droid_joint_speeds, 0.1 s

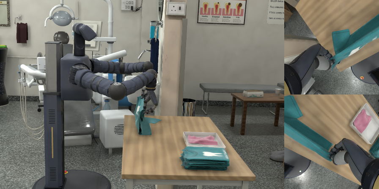R joints 78 49 -73 105 85 -100 56, 459 -210 149, -60 2 -80, 80 -2 -60, 0, tips 16 49 121, 17 59 126, 3 53 124, -13 50 122, -27 52 110. L joints 79 40 -74 102 84 -100 58, 468 155 147, -60 2 -80, -80 3 60, 0, tips 19 -48 121, 16 -61 126, 4 -51 123, -13 -50 122, -27 -52 109. Torso joints 555. Base. Camera 303 -2349 705, 6 98 -21, 100 -6 3

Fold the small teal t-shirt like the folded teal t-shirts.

[-0.02, -0.18, -0.08, -0.37, -0.09, 0.00, -0.20, 1.00, 0.000, 0.000, 0.000, 0.000, 0.000, 0.000, 0.000, 0.000, 0.000, 0.000, 0.000, 0.000, 0.000, 0.000, 0.000, -0.06, -0.16, -0.06, -0.37, -0.07, 0.06, -0.22, 1.00, 0.000, 0.000, 0.000, 0.000, 0.000, 0.000, 0.000, 0.000, 0.000, 0.000, 0.000, 0.000, 0.000, 0.000, 0.000, 0.000, 0.000, 0.000, 0.00]
